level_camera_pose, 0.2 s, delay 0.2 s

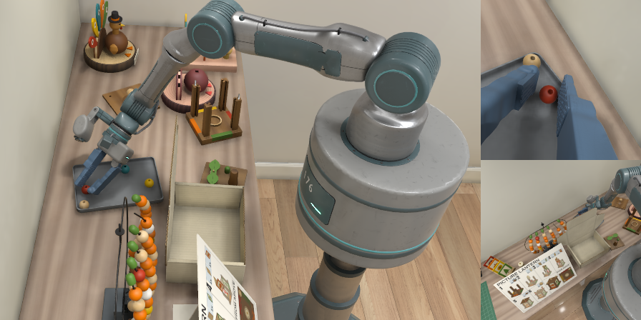R -292 1181 1074, -53 61 -59, -79 -12 60, 29. Base. Camera 1218, 7 70 71, 99 -10 0
R427795518447561441421488560029 B500500500

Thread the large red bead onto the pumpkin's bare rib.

R428795518447561442421488560029
